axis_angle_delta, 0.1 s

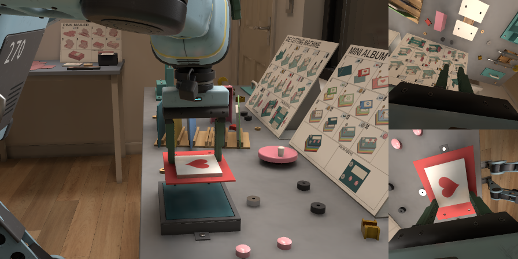R 427 -141 100, 0 0 -100, -100 -1 0, 73. L 634 534 333, 17 2 -99, -10 100 0, 22. Base. Camera 351 -842 348, 10 96 -27, 99 -11 0

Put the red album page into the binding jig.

right position: 0.0 0.0 -1.6; gripper: 6.3
left position: 0.0 0.0 0.0
base: 0.0 0.0 0.0
